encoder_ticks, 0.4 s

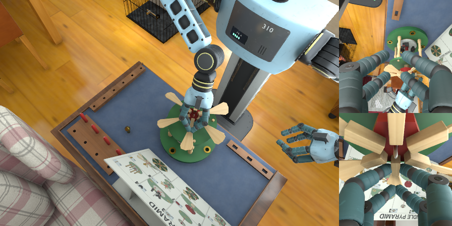R joints 131 14 -120 113 -93 47 163, 464 44 224, 48 25 -84, -48 88 -1, 6, tips 19 -11 131, 19 12 131, -19 6 130, -19 -5 130. L joints 138 106 -117 126 -56 91 40, 330 287 266, 6 -62 -78, 99 15 -5, 17, tips 18 16 131, 19 -16 131, -19 -15 131, -19 16 131. Torso joints 682. Base. Camera 727 169 884, -34 -28 -90, -68 73 3
3539,2211,686,3339,995,2579,3899,6,19,-11,131,19,12,131,-19,6,130,-19,-5,130,3615,3253,712,3479,1416,3087,2505,17,18,16,131,19,-16,131,-19,-15,131,-19,16,131,682,0,0,2048

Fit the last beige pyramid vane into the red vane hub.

3542,2214,689,3339,1001,2583,3893,16,19,-16,131,19,17,131,-19,11,130,-19,-10,131,3615,3252,712,3478,1416,3087,2504,16,18,17,131,19,-16,131,-19,-16,131,-19,16,131,682,0,0,2048
